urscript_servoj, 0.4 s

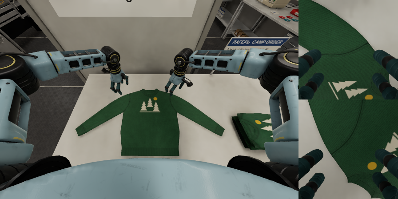R joints 98 32 -115 87 -81 70 101, 520 -156 141, 0 0 -100, -65 76 0, 67, tips 19 -41 131, 19 43 131, -19 43 131, -19 -43 131. L joints 95 34 -111 82 -83 73 26, 536 179 141, 0 0 -100, 94 -34 0, 67, tips 19 40 131, 19 -43 131, -19 -43 131, -19 43 131. Torso joints 752. Base. Head 0 57. Camera 125 0 638, 54 0 -84, 0 -100 0
servoj([1.7189, 0.5647, -2.0151, 1.5126, -1.4180, 1.2166, 1.7567]) # right
rq_move(102) # right
set_thumb([0.019, -0.041, 0.131]) # right
set_index([0.019, 0.043, 0.131]) # right
set_middle([-0.019, 0.043, 0.131]) # right
set_ring([-0.019, -0.043, 0.131]) # right
servoj([1.6630, 0.5969, -1.9447, 1.4377, -1.4507, 1.2662, 0.4583]) # left
rq_move(101) # left
set_thumb([0.019, 0.040, 0.131]) # left
set_index([0.019, -0.043, 0.131]) # left
set_middle([-0.019, -0.043, 0.131]) # left
set_ring([-0.019, 0.043, 0.131]) # left
set_torso([0.752])
set_base([0.000, 0.000, 0.0000])
set_head([-0.0002, 1.0005])

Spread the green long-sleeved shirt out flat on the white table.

servoj([1.6392, 0.4975, -2.0126, 1.3835, -1.4316, 1.1797, 1.5492]) # right
rq_move(137) # right
set_thumb([0.019, -0.032, 0.131]) # right
set_index([0.019, 0.031, 0.131]) # right
set_middle([-0.019, 0.031, 0.131]) # right
set_ring([-0.019, -0.031, 0.131]) # right
servoj([1.5963, 0.5093, -1.9565, 1.3338, -1.4605, 1.2162, 0.7337]) # left
rq_move(129) # left
set_thumb([0.019, 0.034, 0.131]) # left
set_index([0.019, -0.036, 0.131]) # left
set_middle([-0.019, -0.036, 0.131]) # left
set_ring([-0.019, 0.036, 0.131]) # left
